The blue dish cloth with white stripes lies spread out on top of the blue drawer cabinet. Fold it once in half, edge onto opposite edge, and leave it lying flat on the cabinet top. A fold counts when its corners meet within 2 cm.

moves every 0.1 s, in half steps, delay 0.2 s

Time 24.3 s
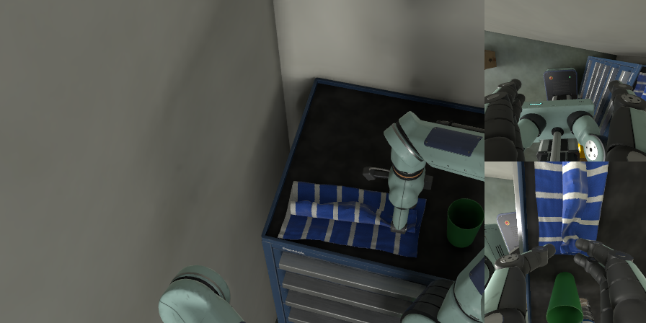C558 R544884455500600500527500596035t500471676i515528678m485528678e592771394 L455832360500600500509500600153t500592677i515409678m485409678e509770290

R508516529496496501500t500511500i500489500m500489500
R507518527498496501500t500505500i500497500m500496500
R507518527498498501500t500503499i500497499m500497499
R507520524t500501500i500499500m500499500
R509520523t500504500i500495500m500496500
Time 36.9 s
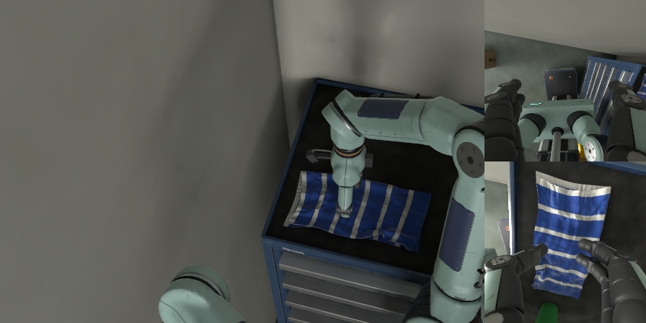C558 R517887470499600496518504598050t500458676i515531678m485530678e568769418 L455832360500600500509500600153t500592677i515409678m485409678e509770290

R538504503499494498500t500512500i500489500m500494500
R538504503499494498500t500512500i500494500m500495500
R538504503500494500500t500511500i500496500m500496500
R538506503t500502499i500496499m500497499
R537506501500498500500t500510496i500490496m500489496
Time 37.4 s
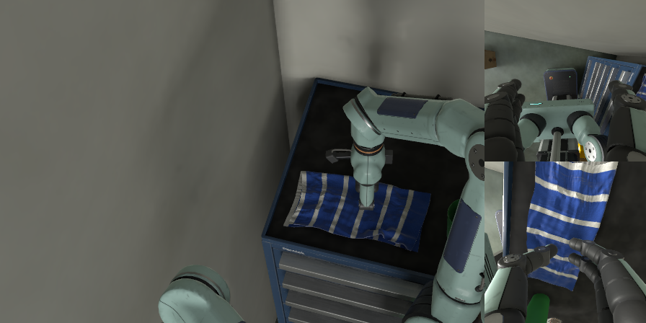C558 R527888471500600496511504599017t500476677i515515678m485517678e573769416 L454832360500600500509500600153t500592677i515409678m485409678e509770290

R536510502t500502500i500499500m500499500
R534514503t500502501i500502501
R528520502t500498502
R523526501t500506497i500496498m500495498
R513530501t500500501i500501500m500501500
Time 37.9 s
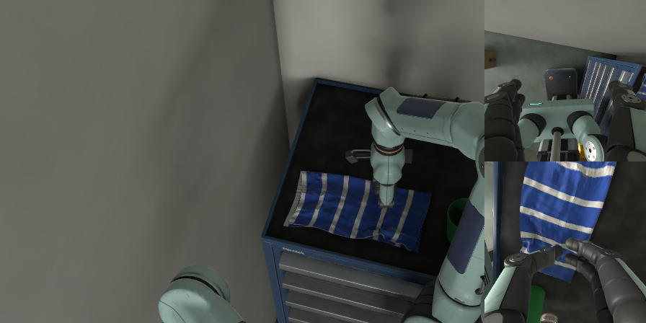C558 R537891472499600496508504600005t500484676i515511677m485511677e576769414 L455832360500600500509500600153t500592677i515409678m485409678e509770290

R504526499t500501501
R500516500
hold
Ri500503501m500502501
Rt500499500
